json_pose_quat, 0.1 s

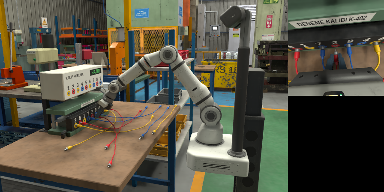R 736 19 919, 54 -3 -84, -6 -100 -1, 14. Base. Camera 54 1419 1381, 26 -94 -22, -96 -26 -1
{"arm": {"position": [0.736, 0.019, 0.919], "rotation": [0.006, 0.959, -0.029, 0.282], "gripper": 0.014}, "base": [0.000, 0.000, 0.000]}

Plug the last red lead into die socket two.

{"arm": {"position": [0.746, 0.018, 0.921], "gripper": 0.000}}
